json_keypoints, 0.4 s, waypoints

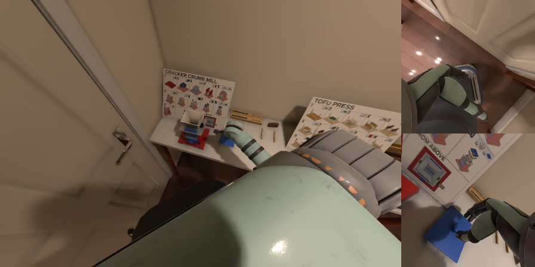R 338 -382 905, 0 0 -100, 63 -78 0, 33, tips 12 16 104, 18 62 105, 3 62 105. L 160 205 618, 53 -68 -51, 27 -43 86, 81, tips 13 10 103, 18 -89 104, 3 -90 105. Base. Head -29 57. Camera 51 -34 1562, 47 -26 -84, -48 -88 0
{"right": {"points": [338.2, -382.6, 1025.3, 321.7, -361.7, 905.3, 355.1, -403.1, 905.3], "thumb": [12.3, 16.3, 104.2], "index": [17.8, 62.2, 105.1], "middle": [3.3, 62.0, 105.0]}, "left": {"points": [96.1, 286.1, 678.7, 173.5, 183.0, 661.1, 146.6, 226.6, 574.6], "thumb": [12.7, 10.4, 103.3], "index": [17.8, -89.1, 104.2], "middle": [3.4, -89.6, 105.2]}, "base": [0.0, 0.0, 0.000], "head": [-0.499, 0.999]}

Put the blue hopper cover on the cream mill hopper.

{"right": {"points": [339.9, -381.9, 993.8, 322.6, -361.4, 873.9, 355.7, -402.5, 873.7], "thumb": [12.3, 16.5, 104.0], "index": [17.7, 61.7, 105.0], "middle": [3.3, 62.1, 104.9]}, "left": {"points": [96.3, 285.9, 678.7, 173.7, 182.9, 661.1, 146.7, 226.4, 574.6], "thumb": [12.7, 10.3, 103.3]}, "base": [-0.1, -0.1, 0.000]}
